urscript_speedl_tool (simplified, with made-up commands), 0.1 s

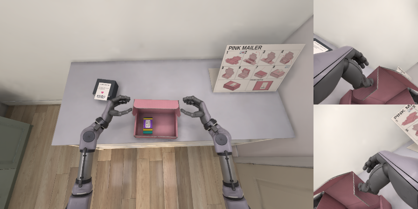R 137 635 243, -94 18 30, 29 -9 95, 42, tips 15 19 124, 23 75 125, 5 76 125, -13 75 121, -34 76 109. L -141 636 247, 95 17 27, 26 9 -96, 41, tips 15 -19 125, 23 -76 126, 5 -75 126, -13 -76 122, -34 -76 110. Base. Camera 1604, 0 93 36, 100 0 0

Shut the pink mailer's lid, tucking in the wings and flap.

right: speedl(in_tool([0.016, -0.054, 0.100, 0.45, 0.07, -0.06]), a=5)
right: rq_move(142)
right: set_thumb([-0.002, -0.005, 0.009])
right: set_index([0.000, 0.000, 0.000])
right: set_middle([0.000, 0.000, 0.000])
right: set_ring([0.000, 0.000, 0.000])
right: set_little([0.000, 0.000, 0.000])
left: speedl(in_tool([0.021, 0.051, 0.095, -0.45, -0.03, 0.08]), a=5)
left: rq_move(143)
left: set_thumb([0.000, 0.000, 0.000])
left: set_index([0.000, 0.000, 0.000])
left: set_middle([0.000, 0.000, 0.000])
left: set_ring([0.000, 0.000, 0.000])
left: set_little([0.000, 0.000, 0.000])
set_base([0.000, 0.000, 0.00])
